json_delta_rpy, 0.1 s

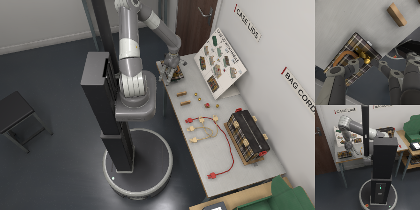R 272 407 900, 0 0 -100, -54 -84 0, 20, tips 0 -23 176, 30 112 167, 0 21 178, -30 111 167. Base. Camera 189 -691 2164, -1 54 -84, 100 1 -1

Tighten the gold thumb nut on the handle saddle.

{"arm": {"position": {"x": 0.1, "y": 0.4, "z": 1.4}, "rotation": {"roll": 0.0, "pitch": 0.0, "yaw": 2.0}, "index": {"index_x": 0.0, "index_y": 4.1, "index_z": -3.3}, "ring": {"ring_x": 0.0, "ring_y": 2.5, "ring_z": -2.1}}}
